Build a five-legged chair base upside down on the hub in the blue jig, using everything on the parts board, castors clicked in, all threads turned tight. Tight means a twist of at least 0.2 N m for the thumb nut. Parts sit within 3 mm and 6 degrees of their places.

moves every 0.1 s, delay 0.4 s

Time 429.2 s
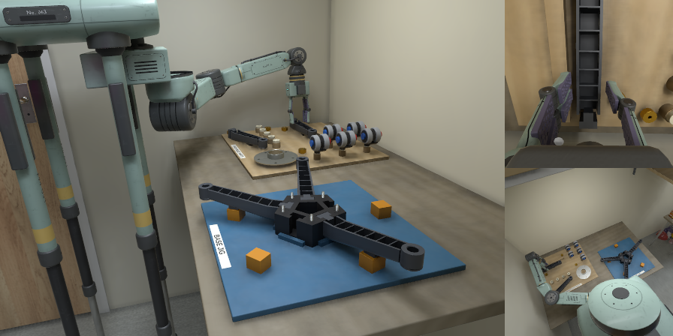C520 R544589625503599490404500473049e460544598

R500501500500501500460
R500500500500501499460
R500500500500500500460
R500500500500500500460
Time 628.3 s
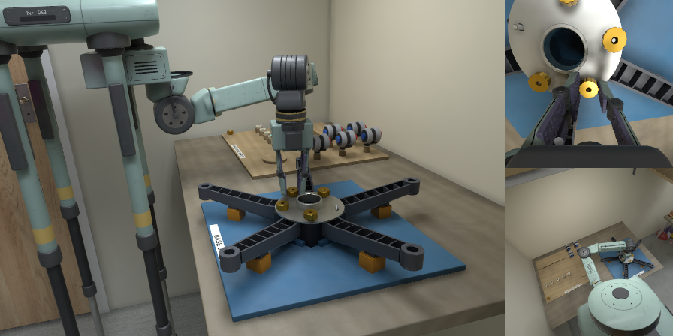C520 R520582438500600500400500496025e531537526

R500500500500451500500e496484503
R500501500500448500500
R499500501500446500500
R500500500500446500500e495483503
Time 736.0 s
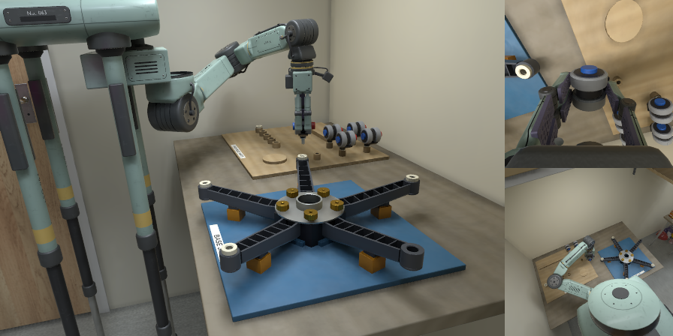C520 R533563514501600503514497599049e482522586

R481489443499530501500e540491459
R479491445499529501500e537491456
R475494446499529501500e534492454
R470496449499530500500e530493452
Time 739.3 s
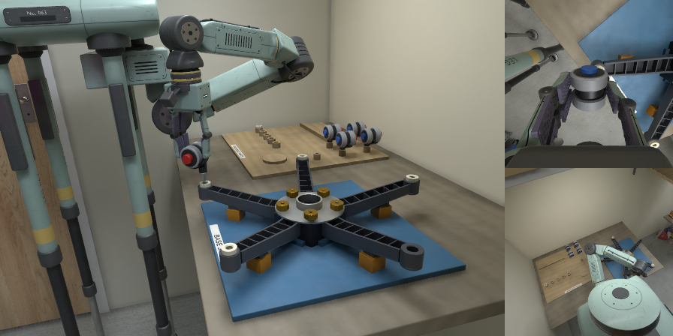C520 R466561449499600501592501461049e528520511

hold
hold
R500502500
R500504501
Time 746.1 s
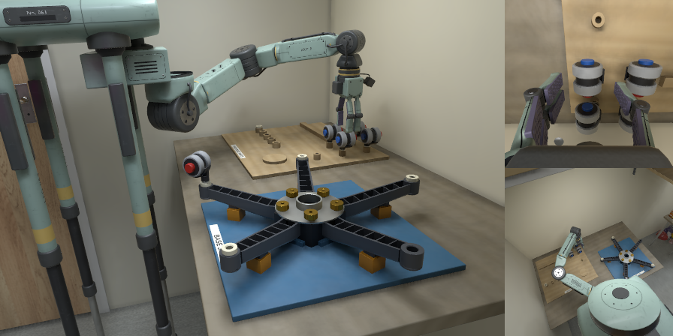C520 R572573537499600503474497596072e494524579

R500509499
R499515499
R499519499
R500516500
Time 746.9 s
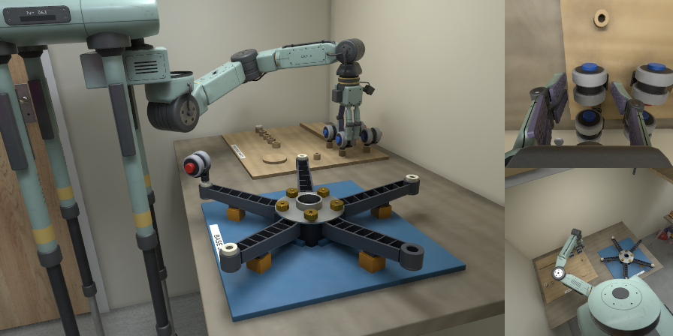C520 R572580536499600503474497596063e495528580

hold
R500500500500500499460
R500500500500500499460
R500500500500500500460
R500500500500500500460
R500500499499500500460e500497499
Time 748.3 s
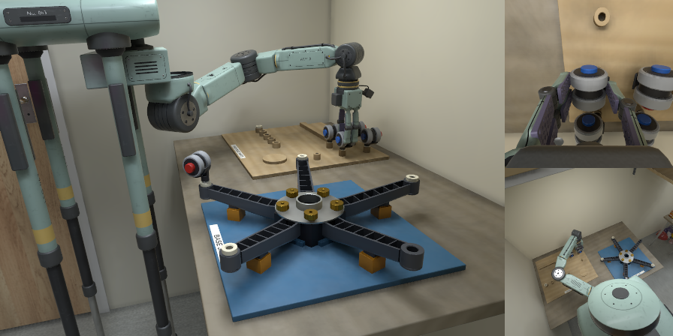C520 R572582537500600503474497596049e494529580

R502478489499496500500e505488492
R504478479500490500500e510484486
R507478465500483500500e517484479
R510479453500478500500e522483472
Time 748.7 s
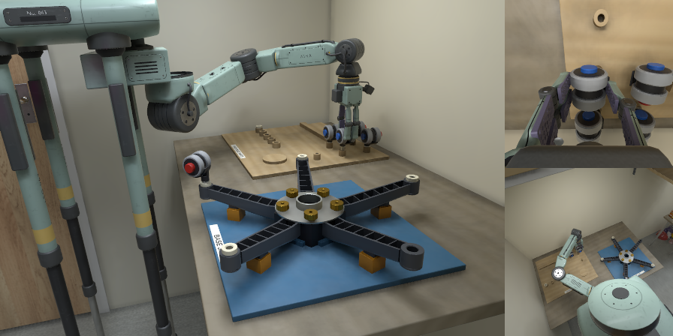C520 R572578536499600503474497596049e494527580

R511482446500475500500e525485467
R511484442499473499500e525486464
R512484440499472499500e523485460
R512485441499472499500e522487458
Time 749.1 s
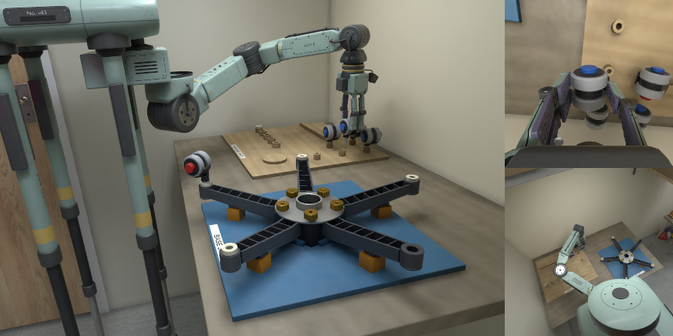C520 R574568527499600502459498591049e499521574

R512486438499471499500e526498455
R512488438500471498500e525503453
R512491439500471498500e520499450
R512492439499471499500e516496446
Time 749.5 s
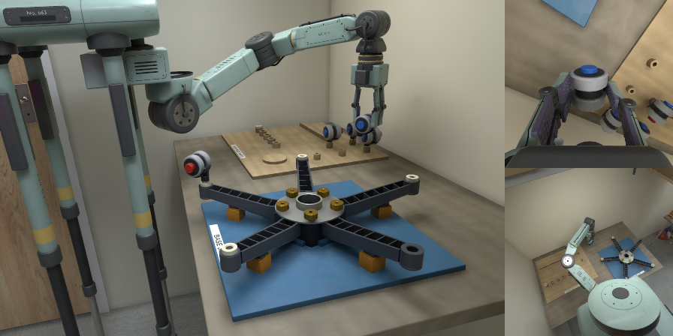C520 R579561502499600501427498568049e510514557

R512493440499471499500e512497443
R511494442500473498500e509500442
R510495449500476498500e505502445
R508497460500481498500e502503454
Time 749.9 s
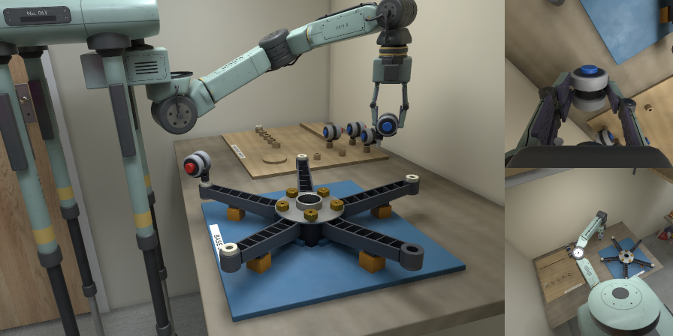C520 R585556474500600500405500530049e521513536

R506498475500487499500e499503469
R504499486500493499500
hold
hold
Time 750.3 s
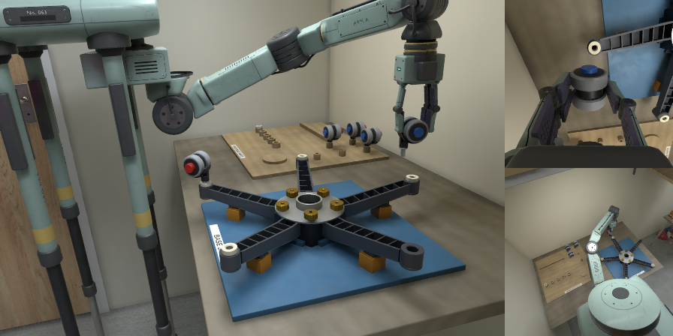C520 R589553449501600500401501489049e525513510

R500500501499500500500
hold
hold
R500501501
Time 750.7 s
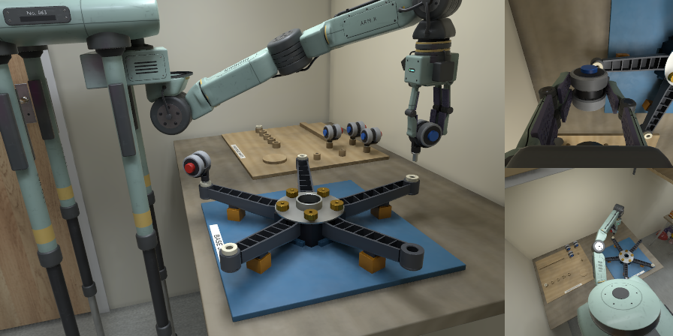C520 R591552442502600501403502477049e525514500

R500502501500499501500
R500504501
R500507500
R500508500
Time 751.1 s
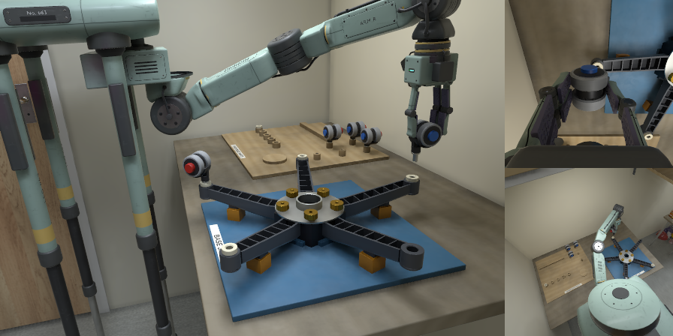C520 R591552442502600500403502477049e525514501

R500508500
R500507500
R500508500
R500508500
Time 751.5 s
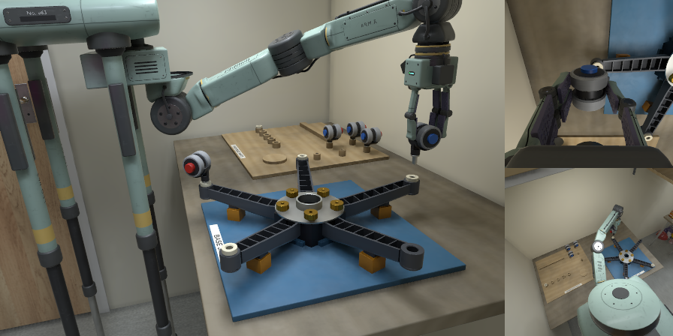C520 R591555442501600500403501476049e526515502

R500508500
R500508500
R500508500
R500507501
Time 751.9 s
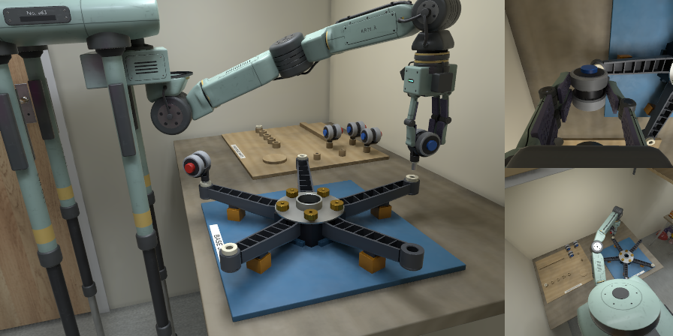C520 R591558442501600500403501476049e527517503

R500505501
hold
hold
hold
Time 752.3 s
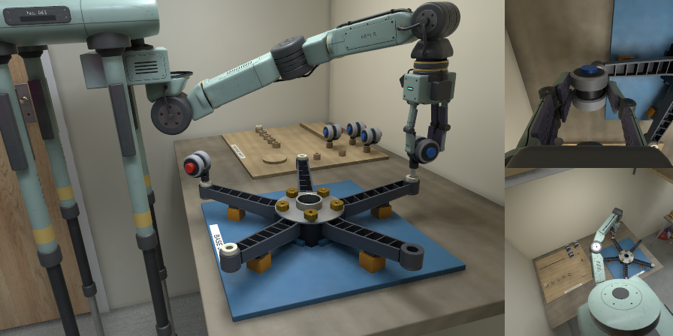C520 R591562442501600500403501476049e527518504

hold
R500502500
R500504499
R501504498
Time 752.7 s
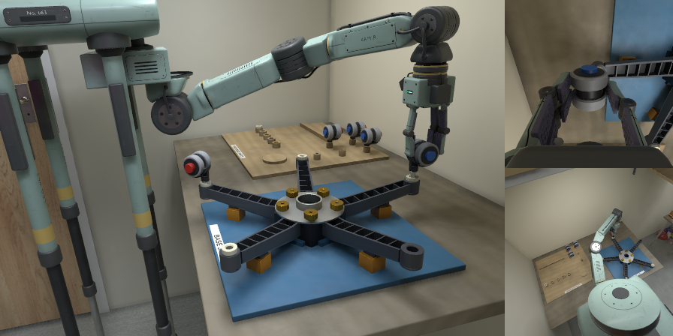C520 R591563442501600500403501476049e528519505

R501504497e499498497
R501505498
R500506499
R500508500
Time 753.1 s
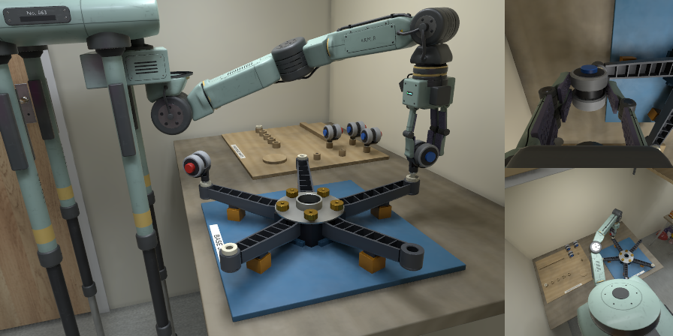C520 R591564442501600500403501476049e528519505

R500512500
R501516500
R501519500
R500521499
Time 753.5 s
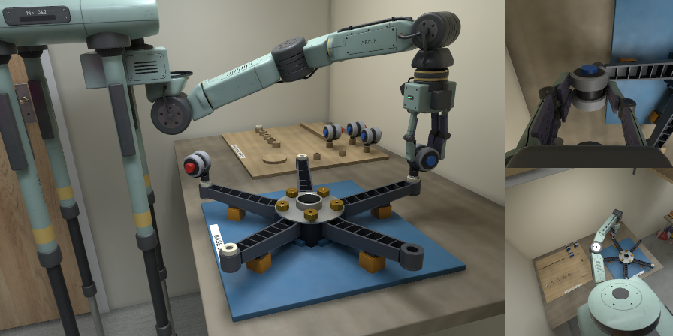C520 R591566441501600500403501476049e528519504

R500523499
hold
hold
R500520500
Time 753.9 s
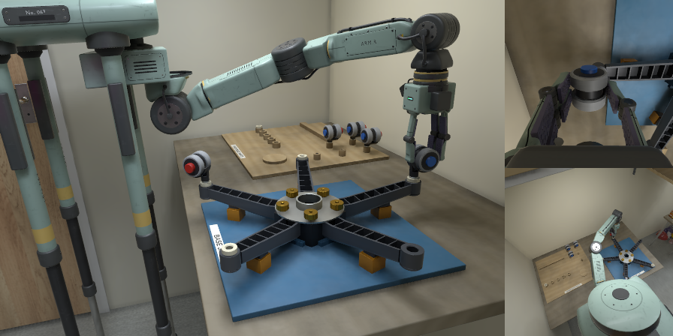C520 R591567441501600500403501476049e528520505

R500518500
R500513499
R500508499
R500504499
R500499500
R500497500
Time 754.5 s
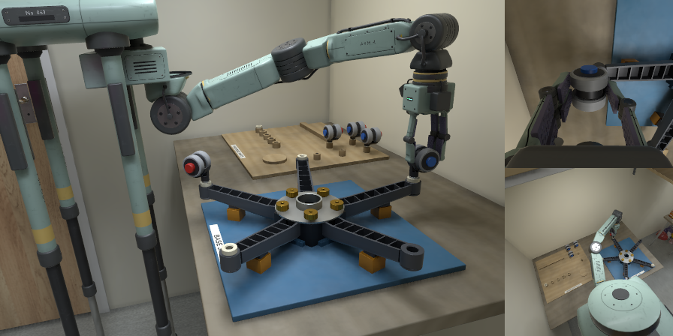C520 R591567441502600500403502476049e528520505

R500495500
R500494500
hold
hold
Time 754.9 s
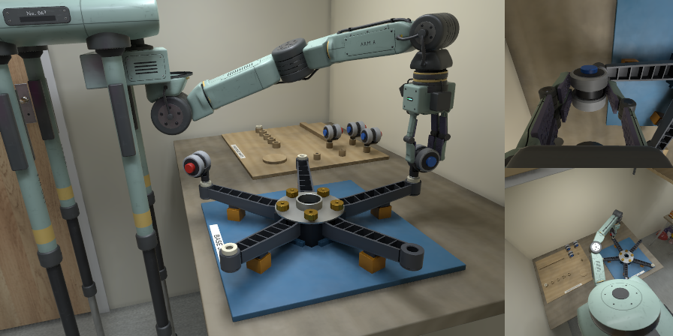C520 R591566441502600501403503477049e528520505

hold
R500497501499500502523
R500498501
R501499501
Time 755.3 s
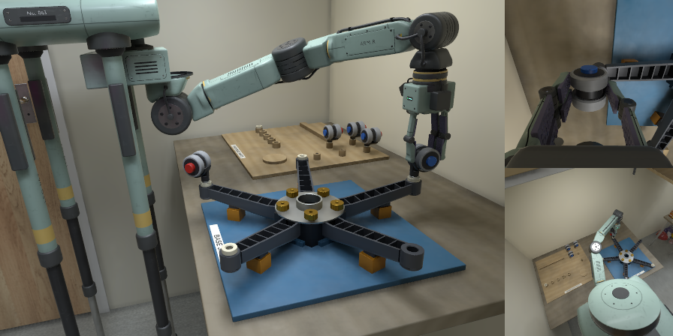C520 R591566441503600501403503477049e528520505

R500500500
hold
R497499499500500501500
hold
hold
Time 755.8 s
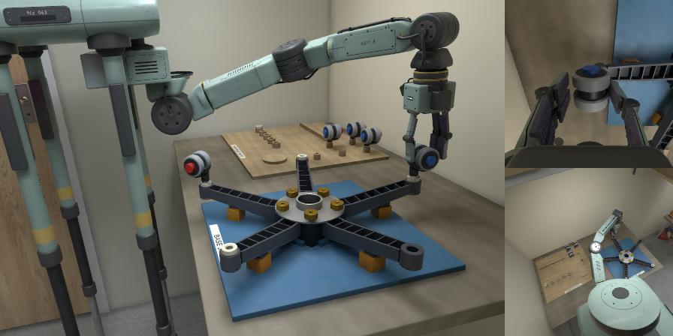C520 R592566441503600500403503477058e528520505

hold
hold
R500496500
R500492501
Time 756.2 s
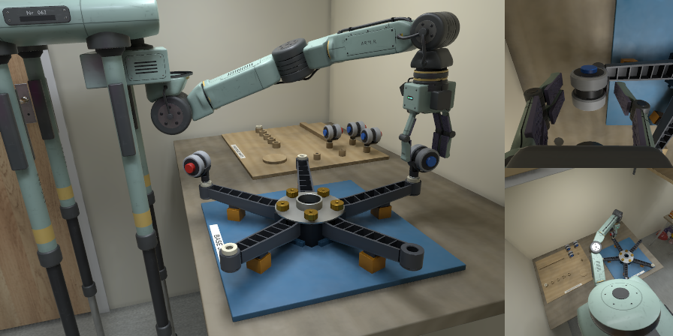C520 R591566441502600500403502477072e528520505

R500485502e496491497
R500481505500502500500
R500481516500507500500
R501485528500512501500
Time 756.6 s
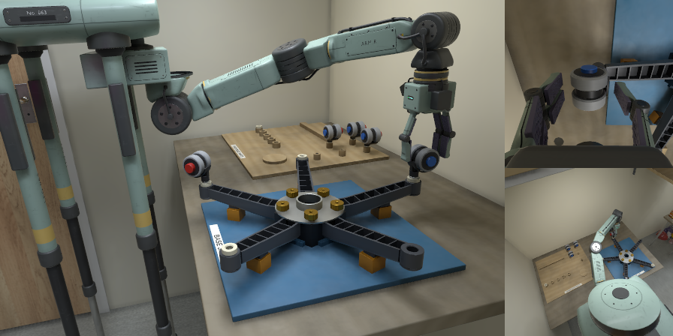C520 R591566441501600500403501477072e528520505

R502492542500518501500e497494534
R502499554500524501500e496496546
R502503560500526501500e494500550
R502506563500527501500e493503549
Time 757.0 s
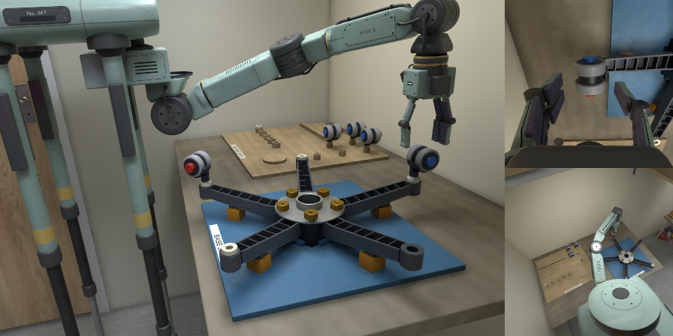C520 R591558445502600500402502481072e527516506

R502507561501527501500e491506545
R502508561501527501500e490506541
R502510562501527501500e488507539
R502512562501527501500e487509537
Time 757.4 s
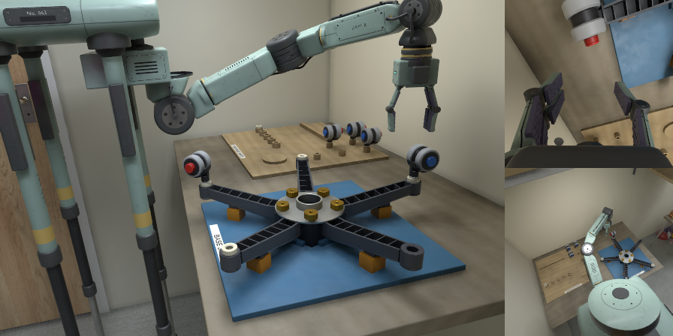C520 R592557467501600500401501515072e525515524

R502513560501526501500e487511534
R502514561501526501500e487511531
R502515560501526501500e487511528
R502516559501526501500e487510525
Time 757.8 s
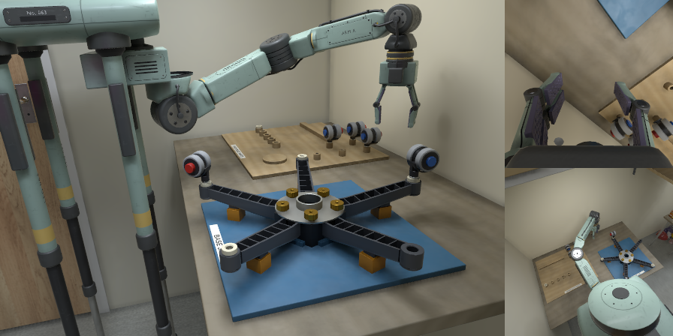C520 R593560494500600500415500553072e520517544

R502515553501524500500
R501514545501520500500
R501510532501514500500
R501507519501509500500
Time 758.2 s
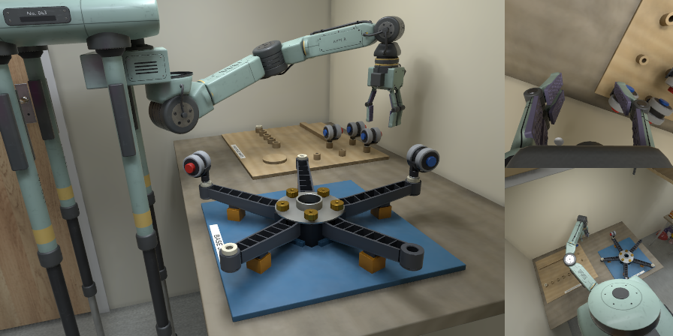C520 R593567521499600501443498582072e514522558

R500502508
R500501502500501500500
R500500500
hold
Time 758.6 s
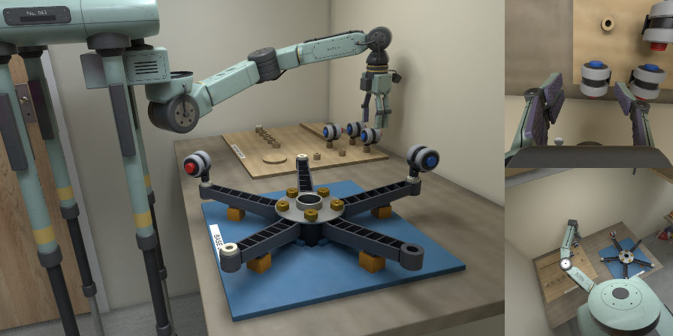C520 R594572541499600502470497595072e509527566

R500500500500500500491
R500504499
R500509498
R499515499e497504504
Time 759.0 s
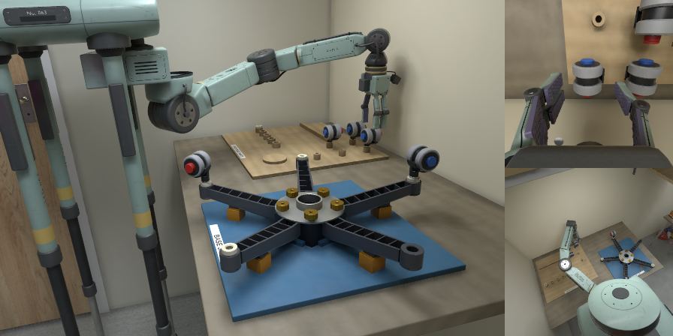C520 R594573543499600503473497596072e509528567

R499519499e498505504
R499516500
R500510500
R500504500
